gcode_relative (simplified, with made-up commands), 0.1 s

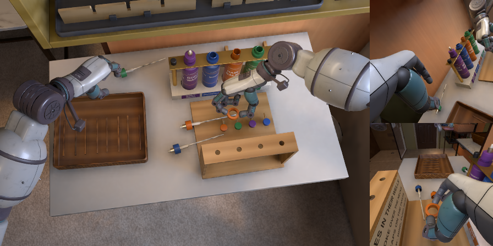R 651 -125 121, -50 13 -86, 33 94 -4, 19, tips 25 31 133, 25 85 135, 9 55 82. L 742 234 268, 23 -21 -95, -71 63 -31, 24, tips 22 -27 153, 22 -89 155, 9 -55 93. Base. Camera 263 77 1195, 33 -4 -94, -13 -99 0

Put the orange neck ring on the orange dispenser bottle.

T1 G91 G1 X14.6 Y-2.5 Z16.1 A0.1 B-0.2 C-3.2 S14.7
T2 G91 G1 X0.0 Y0.0 Z0.0 A0.0 B0.0 C0.0 S25.0
